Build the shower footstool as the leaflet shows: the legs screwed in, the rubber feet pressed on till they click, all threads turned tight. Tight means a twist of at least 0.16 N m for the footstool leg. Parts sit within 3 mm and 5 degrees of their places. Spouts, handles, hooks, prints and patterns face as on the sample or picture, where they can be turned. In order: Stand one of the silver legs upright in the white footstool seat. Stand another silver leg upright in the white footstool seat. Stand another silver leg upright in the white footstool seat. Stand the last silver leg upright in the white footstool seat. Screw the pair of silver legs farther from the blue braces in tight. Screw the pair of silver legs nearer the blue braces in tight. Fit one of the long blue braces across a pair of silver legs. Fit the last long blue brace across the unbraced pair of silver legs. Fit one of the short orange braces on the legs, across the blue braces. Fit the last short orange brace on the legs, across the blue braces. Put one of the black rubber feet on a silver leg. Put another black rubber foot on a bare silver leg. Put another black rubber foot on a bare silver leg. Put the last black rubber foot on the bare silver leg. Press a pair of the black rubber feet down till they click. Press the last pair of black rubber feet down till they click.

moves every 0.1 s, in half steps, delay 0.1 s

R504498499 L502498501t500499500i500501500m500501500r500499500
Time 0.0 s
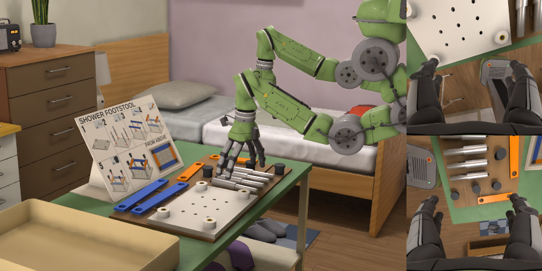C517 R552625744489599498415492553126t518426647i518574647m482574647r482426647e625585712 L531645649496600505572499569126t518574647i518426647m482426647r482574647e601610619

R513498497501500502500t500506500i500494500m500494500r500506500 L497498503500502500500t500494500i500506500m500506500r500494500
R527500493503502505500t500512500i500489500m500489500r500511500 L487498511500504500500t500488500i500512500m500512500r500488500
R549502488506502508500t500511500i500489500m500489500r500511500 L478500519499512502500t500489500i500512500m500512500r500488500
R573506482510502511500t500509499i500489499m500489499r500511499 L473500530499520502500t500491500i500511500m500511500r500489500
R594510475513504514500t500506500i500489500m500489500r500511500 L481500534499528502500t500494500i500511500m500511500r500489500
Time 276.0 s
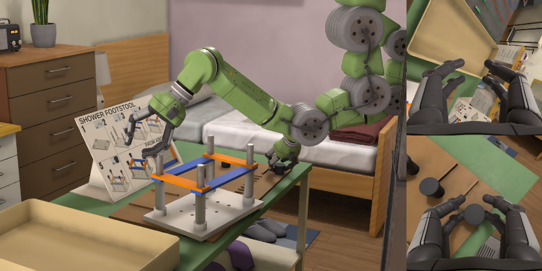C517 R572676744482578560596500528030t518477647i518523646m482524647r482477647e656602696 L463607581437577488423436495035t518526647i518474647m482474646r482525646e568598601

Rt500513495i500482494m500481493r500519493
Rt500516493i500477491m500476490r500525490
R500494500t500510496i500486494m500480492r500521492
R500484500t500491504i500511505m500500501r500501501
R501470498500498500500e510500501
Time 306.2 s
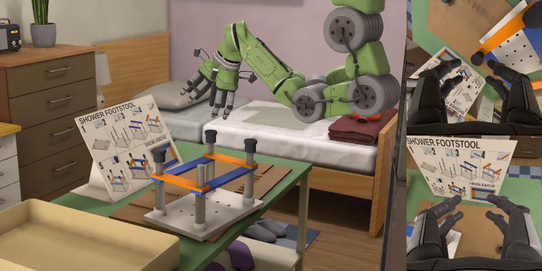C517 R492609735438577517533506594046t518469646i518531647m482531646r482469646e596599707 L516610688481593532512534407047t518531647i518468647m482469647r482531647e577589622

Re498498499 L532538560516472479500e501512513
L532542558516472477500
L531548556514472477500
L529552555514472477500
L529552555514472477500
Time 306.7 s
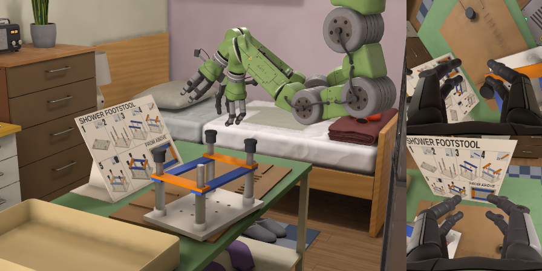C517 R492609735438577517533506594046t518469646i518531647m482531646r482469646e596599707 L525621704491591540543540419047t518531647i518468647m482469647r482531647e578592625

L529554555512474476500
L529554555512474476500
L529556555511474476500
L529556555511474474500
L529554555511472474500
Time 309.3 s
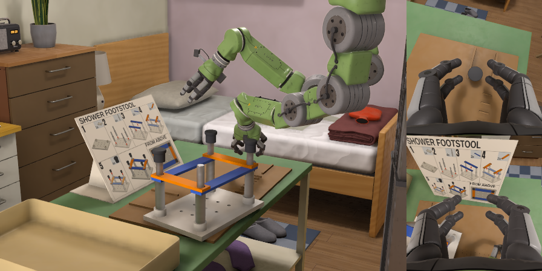C517 R492609735438577517533506594046t518469646i518531647m482531646r482469646e596599707 L546662748515578561597500476047t518531647i518468647m482469647r482531647e574598643

L509530506500498500500e496500514
L508540508
L508538510
L506534510
L505526505
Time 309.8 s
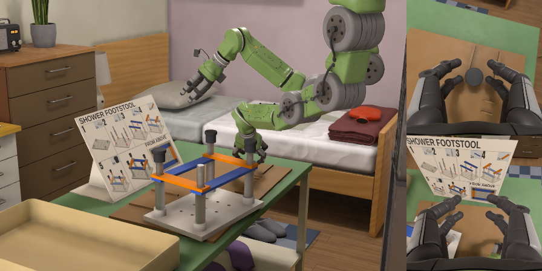C517 R492609735438577517533506594046t518469646i518531647m482531646r482469646e596598707 L548671750515578561597500476047t518531647i518468647m482469647r482531647e573598647

L503514503
R503498497 L502504501
hold
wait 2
Lt500497500i500503500m500503500r500497500
Lt500491500i500509500m500508500r500492500
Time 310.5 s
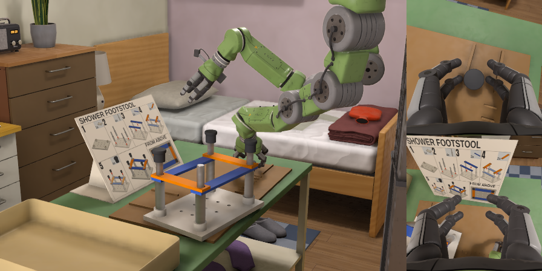C517 R492609735438577517533506594046t518469646i518531647m482531646r482469646e596598707 L548675751515578561597500476047t518531647i518468647m482469647r482531647e572598649

Lt500498500i500503500m500502500r500498500
Lt500492498i500511497m500511497r500489497
Lt500496500i500504500m500503500r500497500
Lt500495500i500505500m500504500r500496500
Lt500501500i500500501m500501500r500499500
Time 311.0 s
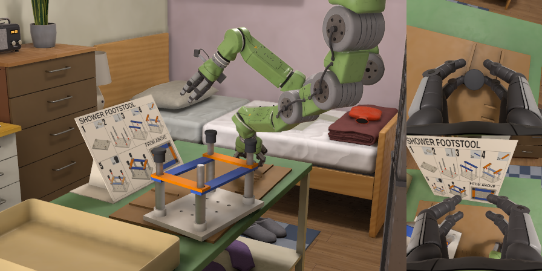C517 R492609735438577517533506594046t518469646i518531647m482531646r482469646e596598707 L548675751515578561597500477031t518524646i518477646m482476646r482524646e572598649

Lt500495498i500509497m500511497r500489497
Lt500488495i500518493m500520493r500480493
Lt500485494i500521491m500523491r500476491
Lt500490496i500515494
Lt500498500i500504499m500520493r500481493
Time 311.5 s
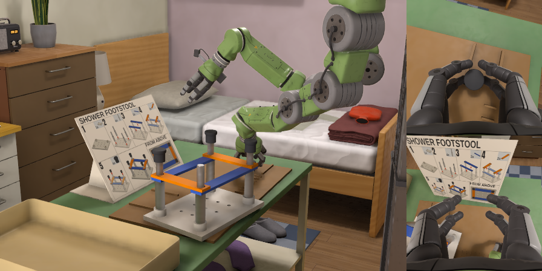C517 R492609735438577517533506594046t518469646i518531647m482531646r482469646e596598707 L548675751515578561597500477002t518511642i518493641m482479646r482521645e572598649

Lt500511505i500484507m500501501r500499501
L501488496m500501502r500499502
L501476496m500502502
L498458491498498499500
L494442482496494499500m500505500
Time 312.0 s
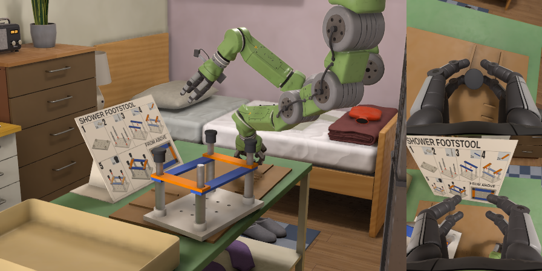C517 R492609735438577517533506594046t518469646i518531647m482531646r482469646e596598707 L548672751515578561597500477021t518519646i518482646m482477648r482522647e573598648

L489434462492486498500m500505498r500496499
L484432444489478495500m500506498r500495499
L478434428487472494500
L474436421485468496500m500506498r500494498
L473438416485466496500r500493498
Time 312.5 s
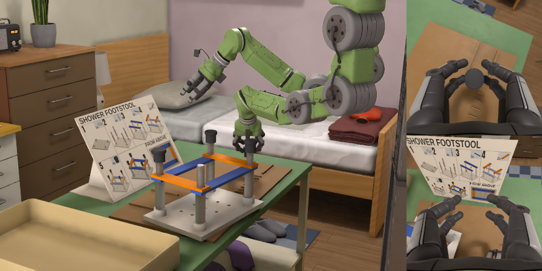C517 R492609735438577516533506594046t518469646i518531647m482531646r482469646e596598707 L545658742509581558599496489023t518520646i518481646m482478648r482523648e577595638

L472438418485466496500m500507497
L472440418486464496500r500493498e517484459
L471440416486464498500m500508497r500492497e517486461
L473440416488464499500e516488463
L473440416487462501500r500491497e515494467
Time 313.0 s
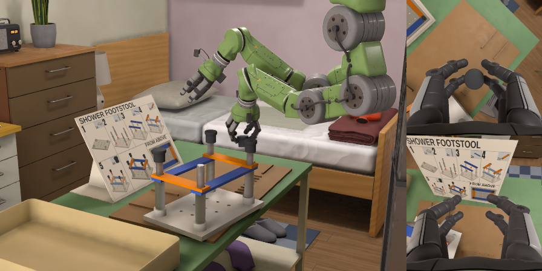C517 R492609735438577516533506594046t518469646i518531647m482531646r482469646e597598707 L536642721495588548598494521023t518520646i518481646m482478647r482522647e582591625

L473442416489462501500m500509498e514498471
Re498500499 L471444416491462502500e511506476
L471448414491464502500r500491498e510508478
L471454414493462502500m500510497
L472460412495462505500r500490497
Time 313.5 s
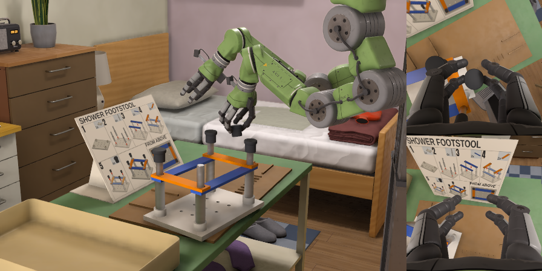C517 R492609735438577516533506594046t518469646i518531647m482531646r482469646e597598707 L527625696479591535583498556023t518520646i518481646m482478647r482522647e586592616

L470466409495462505500
L469476405497462505500m500510497r500489497
L468484404498462508500m500511497
L468490402497462510500
L467494400499462510500r500489497
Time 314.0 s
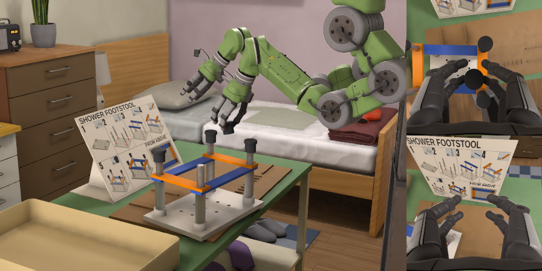C517 R492609735438577517533506594046t518469646i518531647m482531646r482469646e597598707 L518617672464590523559503581023t518520646i518481646m482478647r482521647e592590608

L467500400501464511500m500512497
L467502400503464511500r500488497
L467502400503464511500
L467500400503464513500m500512496
L467502400504464516500
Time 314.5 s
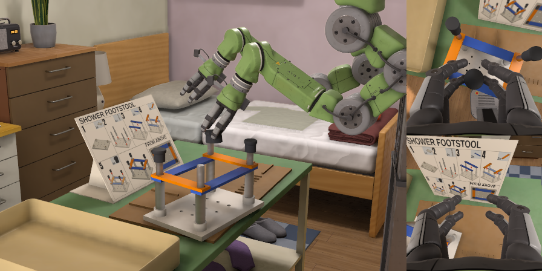C517 R492609735438577517533506594046t518469646i518531647m482531646r482469646e597598707 L509616648451587512532504595023t518520646i518481646m482479647r482521647e601591602

L468504402506466516500r500488496
L473508414507470514500m500513496r500487496
L479514432505476512500
L487518457502486507500
L493516480501494504500
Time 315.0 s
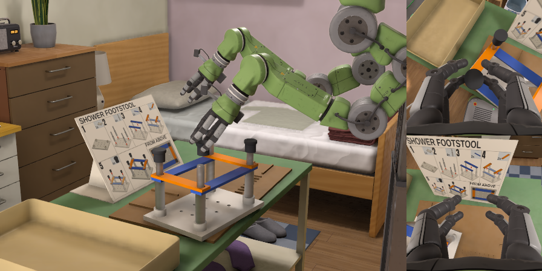C517 R492609735438577517533506594046t518469646i518531647m482531646r482469646e597598707 L500617623440580501503501600023t518520646i518481646m482479647r482521647e608594602

L500510492m500514495
L503502497499498502500
Lr500486495
L502500501
hold
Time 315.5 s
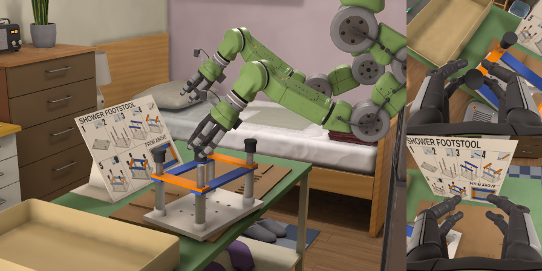C517 R492609735438577517533506594046t518469646i518531647m482531646r482469646e597598707 L499620618437578499498500600023t518520646i518481646m482479647r482521647e609595602

Lm500514495
Re500498500 L502500501501498502500e502510499
Re500496500 L502500501502496507500r500486495e507516498
L504500501504496509500m500515495
L504500501506496510500
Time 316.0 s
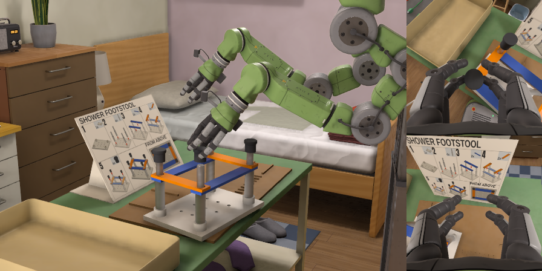C517 R492609735438577517533506594046t518469646i518531647m482531646r482469646e597598707 L499620619436577498496499600023t518520646i518481646m482479647r482521647e610597602

L504502501505494512500
L502506499505492512500r500485495
L502506499507494514500
L502510501505496512500
L504514501504498507500
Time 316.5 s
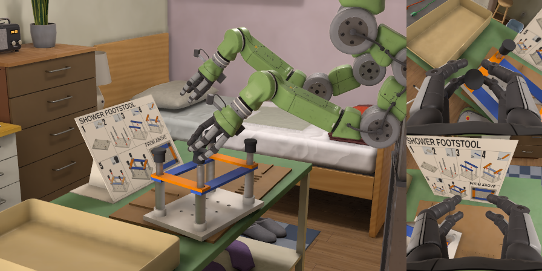C517 R492609735438577517533506594046t518469646i518531647m482531646r482469646e597597707 L498621619428570498491493599023t518520646i518481646m482479647r482521647e615599600

L504516499
L502518499m500516494
L504526499m500517494
L504528499
L505528497r500483494
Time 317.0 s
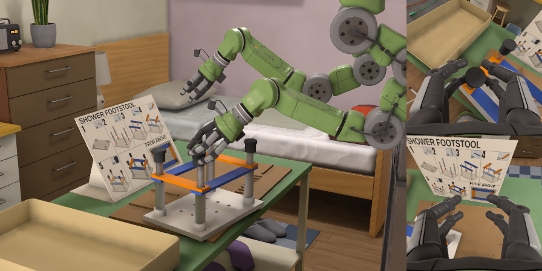C517 R492609735438577517533506594046t518469646i518531647m482531646r482469646e597597707 L498624619425566499491491599023t518520646i518481646m482480646r482522647e617600599

L505526495m500515496r500482495
L505522495499500498500r500481494
Lr500479494
Lm500514497
L505518497m500513497r500478493
Lr500477492
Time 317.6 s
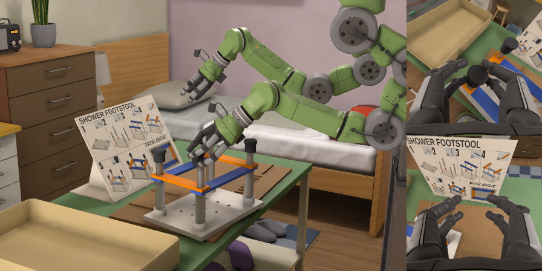C517 R492609735438577517533506594046t518469646i518531647m482531646r482469646e597598707 L498626619425566499490491599023t518520646i518481646m482481645r482524647e618600599

L505514497m500513497r500476492
L505510497e500506500
Re498500499 L505504497500498500500m500513498r500475492e501512498
Re500496500 L505496495501496502500e503512497
L506492493503494505500r500475491
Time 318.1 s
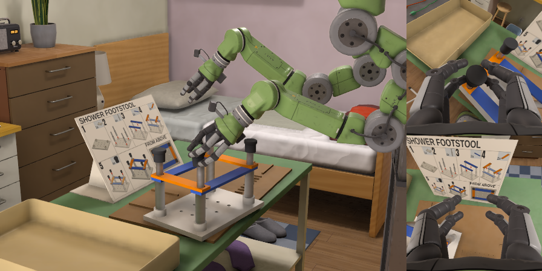C517 R492609735438577517533506594046t518469646i518531647m482531646r482469646e597598707 L498625619425566499490491599023t518520646i518481646m482480647r482523647e617601599

L508492494506492510500
L509492496509492515500m500518494
L509492498508490517500m500519493
L509496498508490517500m500521492r500481492
L507498498508492517500m500522491r500482492
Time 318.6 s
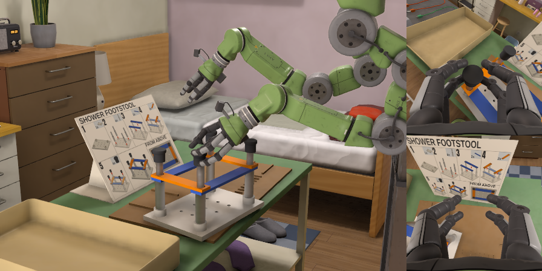C517 R492609734438577517533506594046t518469646i518531647m482531646r482469646e597597707 L500623618418558496483483597023t518520646i518481646m482475649r482517646e622602596

L505498497505494512500r500483493
L504498499504496507500m500523490
L502498499m500524490r500484493
Lm500524490r500484494
Lm500524490
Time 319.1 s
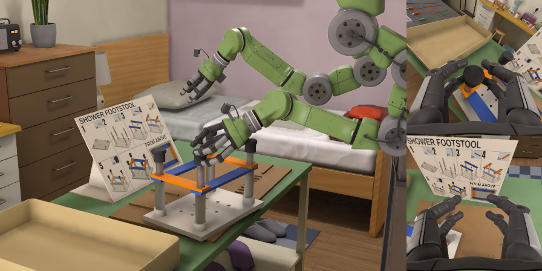C517 R492609735438577517533506594046t518469646i518531647m482531646r482469646e597597707 L500623618414552495481477596023t518520646i518481646m482476647r482519646e625602594

Lm500524490r500483494
Lm500524490
Lm500524490
hold
Lm500524491
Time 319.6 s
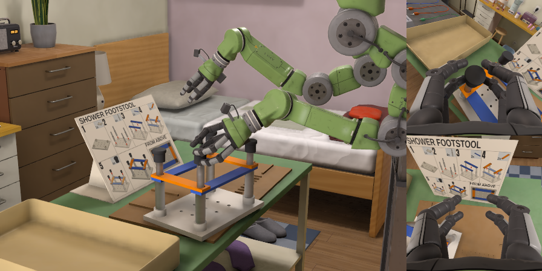C517 R492609735438577517533506594046t518469646i518531647m482531646r482469646e597597707 L500623618414552495481478596023t518520646i518481646m482478646r482521647e625602594

L502500501498500499500m500525491
hold
Re500498500 L502500501496504499500e498510501
Re500496500 L504500501494506498500e497514503
L504500501492506498500r500480493
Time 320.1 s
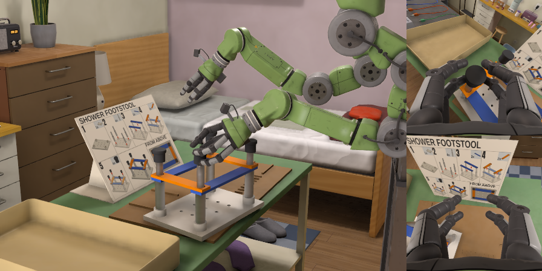C517 R492609735438577517533506594046t518469646i518531647m482531646r482469646e597597707 L500623618415552495482480596023t518520646i518481646m482479646r482522647e625603594

L501500502493506496500
L501502502495504497500r500479493
L501504502494504498500m500525490
L502508501
L502510501r500478492
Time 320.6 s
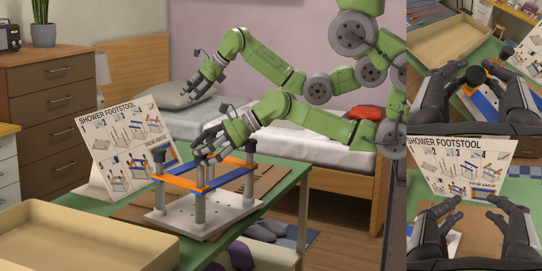C517 R492609735438577517533506594046t518469646i518531647m482531646r482469646e597597707 L500624619416554496486486598023t518520646i518481646m482480646r482522647e624604594

L502512499
L502516499
L502522501501500498500r500477491
L500518500
L502514501m500524491r500477491
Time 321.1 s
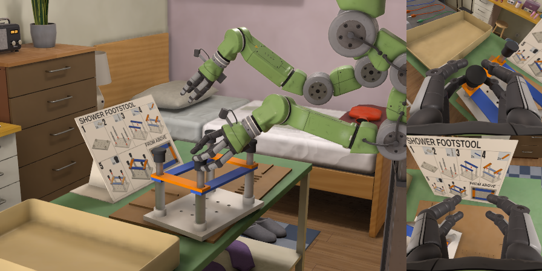C517 R492609734438577517533506594046t518469646i518531647m482531646r482469646e597597707 L501628618416554496486486598023t518520646i518481646m482480646r482522647e625605594

L502510501
L502504501r500476491
L502502501m500525490
hold
hold
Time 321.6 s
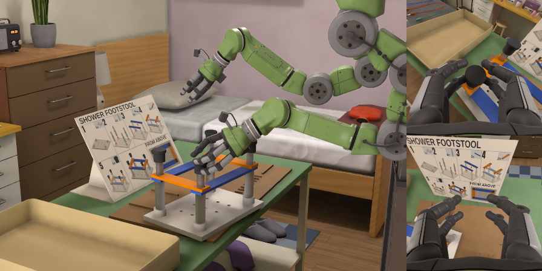C517 R492609735438577517533506594046t518469646i518531647m482531646r482469646e597597707 L501630618416554496486486598023t518520646i518481646m482479647r482521647e625605594

Rt500502500i500497500m500498500r500503500 Lt500503500i500496500m500522491r500479491
Rt500504500i500495500m500496500r500505500 Lt500509501i500490501m500516493r500485493
Lt500511500i500489500m500512493r500489493
Rt500504500i500495500m500496500r500505500 Lt500508500m500510494r500491495
Rt500504500i500495500m500496500r500505500 Lm500509495r500493496
Rt500504500i500495500r500505500 Li500498500m500507496r500495497
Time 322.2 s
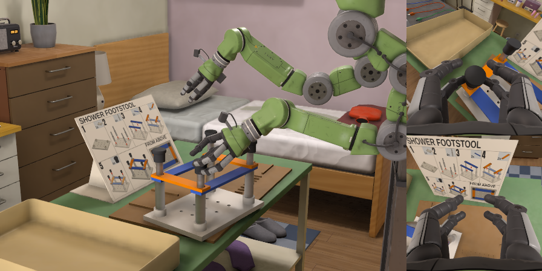C517 R492609735438577517533506594035t518474646i518526647m482526646r482475646e597597707 L500630618416554496486486598045t518531646i518470646m482478645r482521644e625605594

Rt500504500i500495500m500496500r500505500 Lm500505497r500497498
Rt500504500i500495500r500505500 Lm500504498r500498499
Rt500504500i500495500m500496500r500505500 Lm500502499r500499500
Rt500504500i500495500r500505500 Lm500501500r500501501
Rt500504500i500495500m500496500r500505500 Lm500499500r500503501
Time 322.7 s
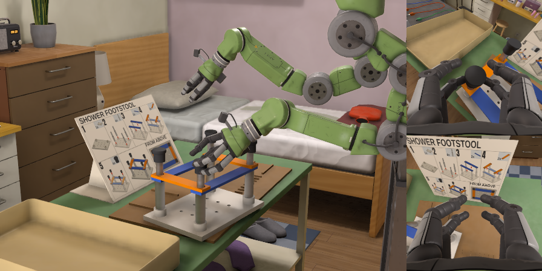C517 R492609735438577517533506594022t518480646i518518647m482521646r482482646e597597707 L500630618416554496486486598046t518531646i518469646m482477644r482523644e625605594

Rt500504501i500495500m500496501r500505500 Lm500498501r500504501
Rt500504501i500495500r500505500 Lm500496501r500505501
Rt500504500i500495500m500496500r500504500 Lm500494502r500506502
Rt500505500m500495500r500503500 Lm500494502
Rm500495500 Lm500495501
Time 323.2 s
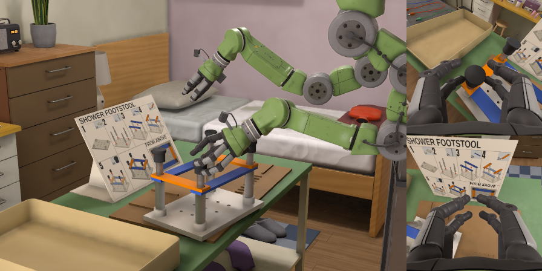C517 R492609735438577517533506594010t518486647i518512647m482517647r482488647e597597707 L501630618416554496486486598046t518531646i518469646m482474645r482528646e625605594

Rt500503500m500495500
Rt500502499i500497499m500497499r500503499
R503498497t500501500i500499500m500497500r500501500 L502498501
R509498488500498500500i500501500 L502488501
R519498474500496500500i500501500r500499500 L502478499
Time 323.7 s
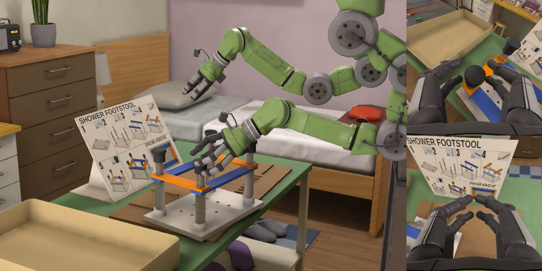C517 R492609734438577517533506594002t518490646i518509646m482511646r482491646e597597707 L501630619416554496486486598046t518531646i518469646m482469646r482531647e625605594

R536500452502494501500r500499500 L501464498499500496500e483508508
R548498430502490499500 L498454499497498487500e465516514
R555498419502488499500 L498456499494496478500e443516520
R558498416501488498500 L496466501493496471500e429506527
R558502414501486498500 L493478502492496469500
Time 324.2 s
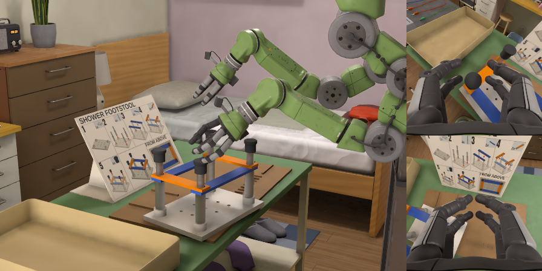C517 R503609718437577513525504597003t518490647i518510646m482510647r482490646e607599703 L500621618423563493483491598046t518531646i518469646m482469646r482531647e618607597

R558502416503486497500 L493486502492496469500
R558506416501486496500 L496492501494496476500
R558508414501486498500 L498492499496498484500
R558512414501488498500
R558516414502488499500
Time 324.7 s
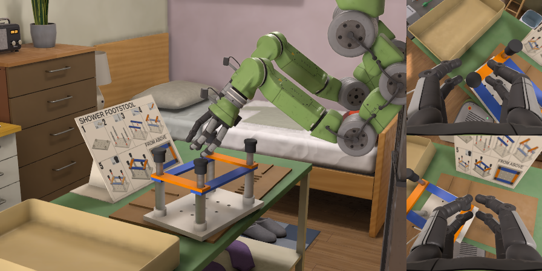C517 R518610695437577507514502599003t518490647i518510646m482510647r482490646e622600701 L499618619438577487480500598046t518531646i518469646m482469646r482531647e602605603

R558520416502486499500e532518519 Le500498500
R555524417500486500500
R552528421500486500500
R548528428501488498500
R537524446501492498500
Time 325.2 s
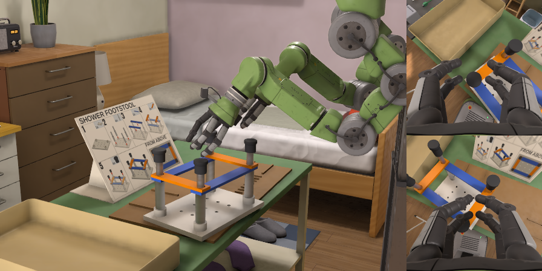C517 R531615675436577502503501600003t518490647i518510646m482510647r482490646e631603706 L499618619438577487480500598046t518531646i518469646m482469646r482531647e602605603

R524516465500494500500
R513506483
hold
hold
R500500500
hold
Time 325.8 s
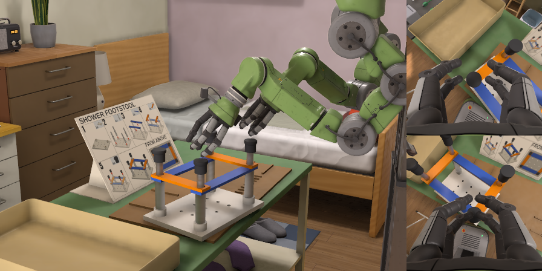C517 R537619667437577499499500600003t518490647i518510646m482510647r482490646e632603709 L499618619438577487480500598046t518531646i518469646m482469646r482531647e602605603

hold
hold
R502500501
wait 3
Lt500495500i500505500m500504500r500495500
hold
Lt500495500i500505500m500505500r500495500
Lt500495500i500505500m500504500r500495500
Lt500495500i500505500m500504500r500495500
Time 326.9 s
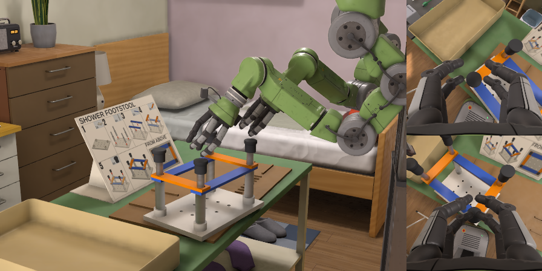C517 R537619667437577499498500600003t518490647i518510646m482510647r482490646e632603709 L499618619438577487480500598037t518526646i518473646m482472646r482526647e602605603

Lt500495500i500505500m500504500r500495500
Lt500495500i500505500m500504500r500495500
Lt500496500i500505500m500504500r500495500
Lt500496500i500505500m500504500r500495500
Lt500496500i500505500m500504500r500495500
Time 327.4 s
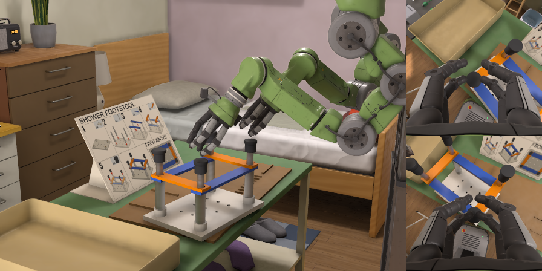C517 R537619667437577499498500600003t518490647i518510646m482510647r482490646e632603709 L499618619438577487480500598023t518519646i518480646m482478646r482519647e602605603

Lt500496500i500505500m500504500r500495500
Lt500496500i500505500m500504500r500495500
Lt500496500i500505500m500504500r500495500
Lt500496500i500504500m500504500
Lm500504500
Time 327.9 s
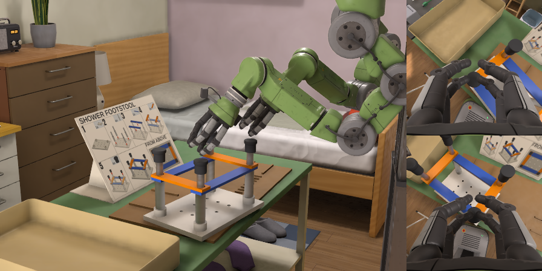C517 R537619667437577499498500600003t518490647i518510646m482510647r482490646e632603709 L499618619438577487480500598010t518513646i518487647m482484646r482512647e602605603

Lm500504500
Lm500501500r500499500
Lt500496499i500506498m500505499r500493498
R500502500 L502502501t500500501i500501500m500501500r500499500
R500506500 L500506500t500501500i500499500m500502500r500501500
R499512502501500498500 L500510500501500498500
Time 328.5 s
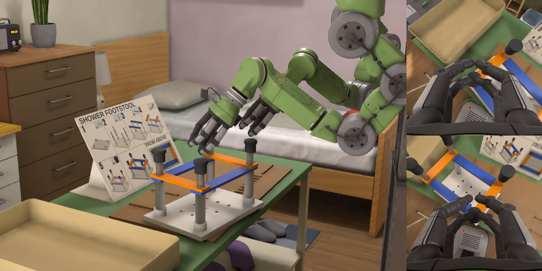C517 R536620667437577499498500600003t518490647i518510646m482510647r482490646e632604709 L499619619438577487480500598000t518509646i518492646m482490646r482507646e602605603

R499518502 L498516499
R500520500 L498520499
R502520501 L500520500
R502522501 L502520501
R502530501 L502522499
